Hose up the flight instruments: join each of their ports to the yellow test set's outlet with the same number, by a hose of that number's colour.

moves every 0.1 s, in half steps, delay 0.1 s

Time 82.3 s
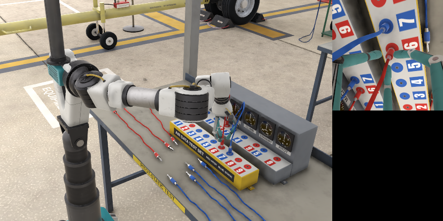C530 R564723583513598514403510520026t500481700i517510700m484509700e518631491

hold
hold
hold
R497498501t500506500i495498500m505497500
hold
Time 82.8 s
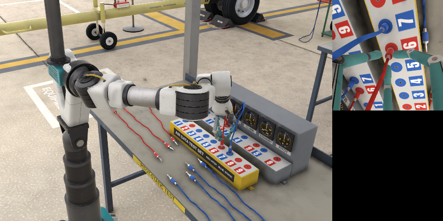C530 R564723583512598513402509520024t500481700i516509700m484509700e519630492

Rt500507500i495497500m505497500
Rt500507500i496497500m505497500
Rt500506500i496497500m505497500
R497498501t500507500i496497500m505497500
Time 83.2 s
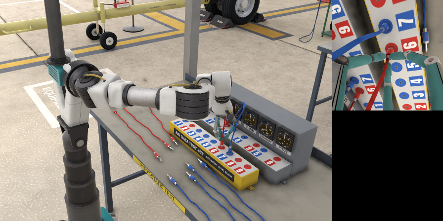C530 R564723583512598513402509520008t500491700i509505700m491505700e519630492

Rt500502500i499500500m501499500
Rt500514494i484491493m516491493
Rt500526487i469482483m531482483
Rt500535482i458475474m542476474
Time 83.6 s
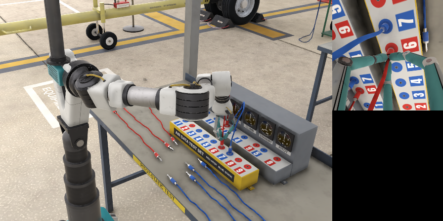C530 R564723583511598513402509520003t500494700i508505699m493505699e519630492

Ri459476475m541476475
hold
hold
Ri460478476
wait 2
R497502501
R497508501
R496516500
